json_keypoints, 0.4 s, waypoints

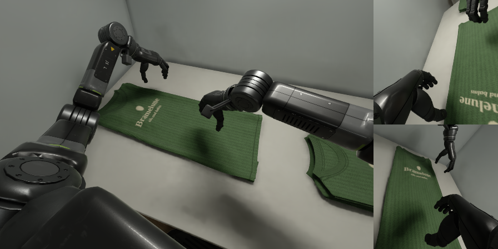R 444 182 105, 0 1 -100, 48 88 1, 67, tips 15 6 124, 21 88 125, 4 88 125, -13 88 121, -27 90 109. L 533 488 106, 7 7 -100, -79 62 -1, 67, tips 15 -6 125, 21 -88 126, 4 -88 125, -12 -88 122, -27 -90 109. Base. Head 31 49. Camera 86 44 557, 52 34 -78, 52 -85 -3
{"right": {"points": [443.8, 181.7, 224.9, 423.6, 144.2, 104.6, 465.1, 220.5, 105.3], "thumb": [14.6, 5.9, 124.3], "index": [21.2, 87.6, 125.3], "middle": [3.7, 87.8, 125.0], "ring": [-13.0, 88.2, 121.1], "little": [-27.5, 89.6, 109.1]}, "left": {"points": [525.0, 479.8, 225.5, 498.8, 514.5, 105.5, 567.0, 461.0, 106.5], "thumb": [14.7, -5.9, 124.7], "index": [21.4, -87.6, 125.7], "middle": [3.9, -87.7, 125.5], "ring": [-12.3, -88.2, 122.0], "little": [-27.3, -90.2, 108.9]}, "base": [0.0, 0.0, 0.000], "head": [0.550, 0.851]}

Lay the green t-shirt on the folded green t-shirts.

{"right": {"points": [359.2, 260.6, 204.2, 359.1, 220.5, 83.0, 358.7, 307.7, 85.5], "thumb": [14.7, 5.5, 124.3], "index": [21.2, 87.8, 125.3], "middle": [3.7, 88.0, 125.0], "ring": [-12.9, 88.4, 121.1], "little": [-27.5, 89.4, 109.3]}, "left": {"points": [540.1, 389.2, 205.4, 535.7, 427.8, 83.8, 569.3, 347.8, 88.2], "thumb": [14.8, -5.8, 124.7], "index": [21.3, -87.8, 125.7], "middle": [3.9, -87.9, 125.5], "ring": [-12.2, -88.4, 122.0], "little": [-27.1, -89.9, 109.0]}}
